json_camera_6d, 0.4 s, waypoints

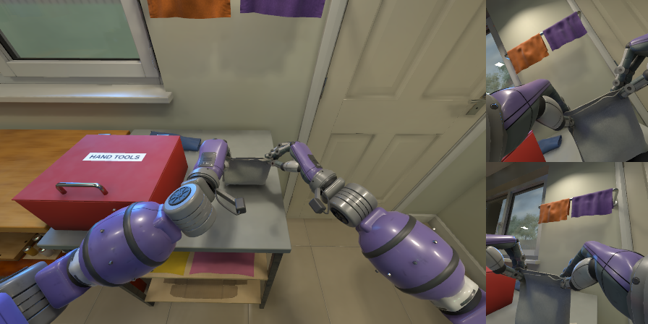R 77 -11 514, -70 3 71, 1 -100 5, 0, tips 14 39 126, 21 52 126, 4 51 126, -12 47 122. L -45 -12 513, 15 5 99, -1 100 -5, 0, tips 16 -38 125, 20 -52 126, 3 -47 126, -13 -47 122. Base. Head 0 42. Camera 1343, 0 -74 -67
{"right": {"position": [0.077, -0.011, 0.514], "rotation": [-0.710, -0.039, -0.703, 0.006, -0.999, 0.049], "gripper": 0.000, "thumb": [0.014, 0.039, 0.126], "index": [0.021, 0.052, 0.126], "middle": [0.004, 0.051, 0.126], "ring": [-0.012, 0.047, 0.122]}, "left": {"position": [-0.045, -0.012, 0.513], "rotation": [0.989, -0.002, -0.146, -0.005, 0.999, -0.052], "gripper": 0.000, "thumb": [0.016, -0.038, 0.125], "index": [0.020, -0.052, 0.126], "middle": [0.003, -0.047, 0.126], "ring": [-0.013, -0.047, 0.122]}, "base": [0.000, 0.000, 0.000], "head": [0.001, 0.733]}

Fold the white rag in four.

{"right": {"position": [0.077, 0.047, 0.510], "rotation": [-0.710, -0.040, -0.704, 0.006, -0.999, 0.051], "gripper": 0.000, "thumb": [0.017, 0.063, 0.116], "index": [0.019, 0.038, 0.120], "middle": [0.005, 0.044, 0.122], "ring": [-0.012, 0.047, 0.122]}, "left": {"position": [-0.046, 0.045, 0.507], "rotation": [0.989, 0.000, -0.147, -0.006, 0.999, -0.043], "gripper": 0.000, "thumb": [0.017, -0.061, 0.116], "index": [0.019, -0.037, 0.120], "middle": [0.004, -0.041, 0.122], "ring": [-0.013, -0.047, 0.122]}, "base": [0.000, 0.000, 0.000], "head": [0.001, 0.733]}
